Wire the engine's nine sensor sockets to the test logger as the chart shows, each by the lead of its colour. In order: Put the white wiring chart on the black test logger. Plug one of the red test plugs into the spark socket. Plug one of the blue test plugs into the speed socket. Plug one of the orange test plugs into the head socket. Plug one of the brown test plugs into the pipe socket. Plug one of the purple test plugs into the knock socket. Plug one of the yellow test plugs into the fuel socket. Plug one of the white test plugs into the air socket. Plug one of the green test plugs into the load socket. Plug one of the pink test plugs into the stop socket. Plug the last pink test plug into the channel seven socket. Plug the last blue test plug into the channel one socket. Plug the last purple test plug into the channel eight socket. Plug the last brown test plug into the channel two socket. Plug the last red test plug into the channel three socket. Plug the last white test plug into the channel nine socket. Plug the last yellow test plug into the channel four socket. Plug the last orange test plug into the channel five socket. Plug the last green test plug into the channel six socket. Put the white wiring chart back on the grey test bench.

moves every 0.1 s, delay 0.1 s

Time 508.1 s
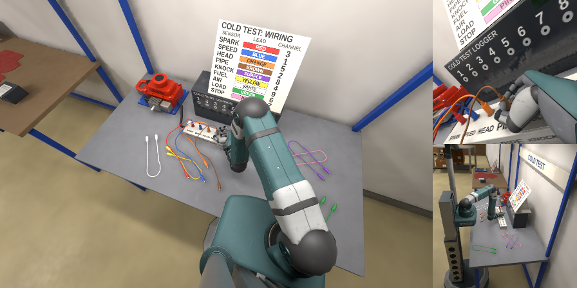C561 R499694378420527553556502583002t519535605i518558608m507546563e525594329 E521561

hold
R500507498499500500500
Ri503485491
R500505498t500507497i502492496
R500501498t500499500i499500500
R500500499t500497501i499502500
R500500499t500495501i499504500
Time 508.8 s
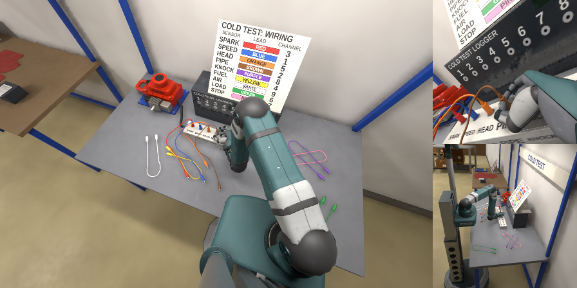C561 R499694378420528553556502583002t520535605i519558608m507546563e525594328 E521561

R504496496t499493501i499507499m500499503
R510490493500502500500t498495500i499507499m500500505
R515478491500503500500m500498508
R517467489500503500500t499500500i500501500m500499508
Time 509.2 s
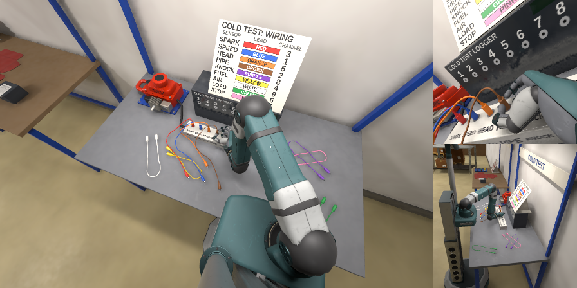C561 R501692376420528554556502583012t519528606i517565607m507545565e526591328 E521561

R519464491499503496500
R521469495498502489500
R525479496496500481500m500500502
R527490494493498475500
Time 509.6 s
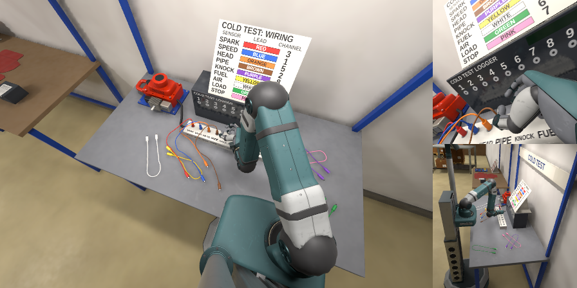C561 R510678373425535556560499580012t518528606i517566607m507544573e532575324 E521561

R529497492492496472500
R529499492491494471500
R529500492490493472500
R529500493489492473500
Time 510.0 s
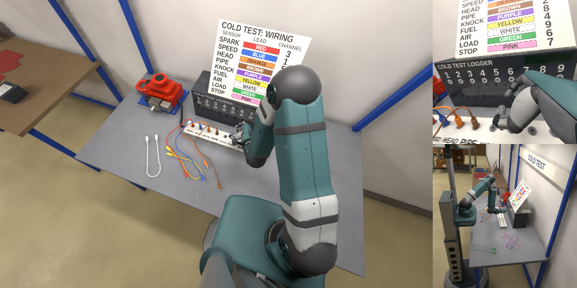C561 R521677370440563549554487583012t518528606i517566607m507544574e540560317 E521561

R529500493488490474500
R530500493487489475500
R531500493486487476500
R531501493486486477500
